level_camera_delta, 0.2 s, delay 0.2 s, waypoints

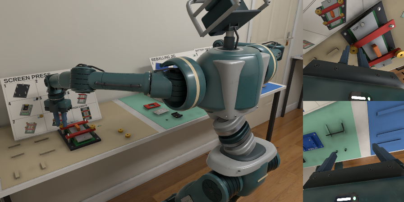R 399 425 1412, 0 100 -1, 82 1 57, 110. L -431 501 974, 0 100 0, 98 0 -22, 24. Base. Camera 564, -1 37 93, 100 2 0

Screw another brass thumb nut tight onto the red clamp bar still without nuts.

R500500500501500500500 L501500500500607500490 B500500500
